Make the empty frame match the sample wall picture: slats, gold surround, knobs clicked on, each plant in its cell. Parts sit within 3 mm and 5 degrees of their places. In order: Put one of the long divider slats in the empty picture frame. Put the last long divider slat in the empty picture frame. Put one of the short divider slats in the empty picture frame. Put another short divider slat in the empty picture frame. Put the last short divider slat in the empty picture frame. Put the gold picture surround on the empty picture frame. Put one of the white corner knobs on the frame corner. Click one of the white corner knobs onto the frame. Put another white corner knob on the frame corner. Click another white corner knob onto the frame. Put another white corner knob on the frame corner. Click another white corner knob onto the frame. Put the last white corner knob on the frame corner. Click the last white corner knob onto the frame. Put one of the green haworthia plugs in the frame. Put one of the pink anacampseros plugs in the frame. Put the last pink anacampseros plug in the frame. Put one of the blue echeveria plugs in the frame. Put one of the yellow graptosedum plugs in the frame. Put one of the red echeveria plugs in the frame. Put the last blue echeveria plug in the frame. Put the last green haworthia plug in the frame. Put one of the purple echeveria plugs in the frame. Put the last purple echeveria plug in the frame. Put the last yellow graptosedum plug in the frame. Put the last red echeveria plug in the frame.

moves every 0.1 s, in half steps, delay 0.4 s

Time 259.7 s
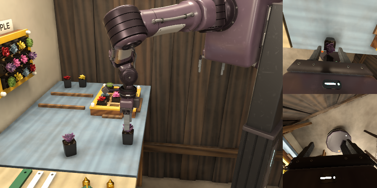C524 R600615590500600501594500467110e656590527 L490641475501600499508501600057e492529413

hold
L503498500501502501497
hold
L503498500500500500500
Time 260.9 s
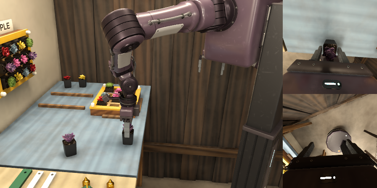C524 R600615590500600501594500467110e656590527 L491644475500600500509500600048e491531415

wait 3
L501486501
L501468504
L497442517e500484500
L492422535e491480511
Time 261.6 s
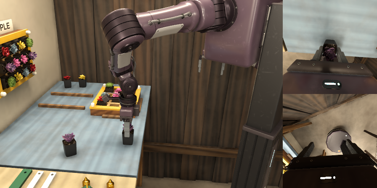C524 R600615590500600501594500467110e656590527 L491644475500600500509500600045e491531415

L483430560e475488540
L477450583e460494568
L473464596e457498585
L472472601e460494597
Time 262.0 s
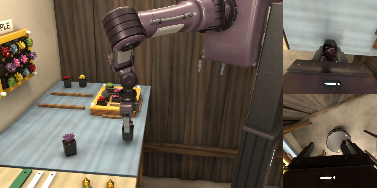C524 R600615589500600501594500467110e656590527 L489632479500600501509499600045e491527414

L471476603
L471476600
L474476600
L472476601
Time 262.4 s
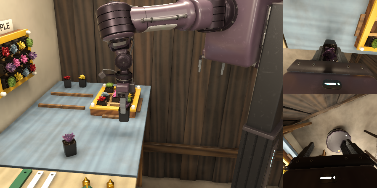C524 R600616590500600501594500467110e656591527 L483624499501600500509500600045e482526432

L471480600e495484605
L472490598e506468608
L474514586e513484601
L479536565e512510582
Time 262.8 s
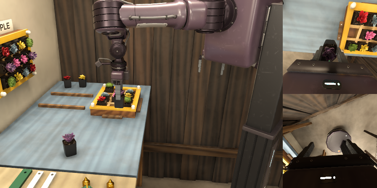C524 R600615590500600501594500467110e656591527 L476619522501600500509500600045e478525453

L489540535
L497532511
L499516499
L502504496
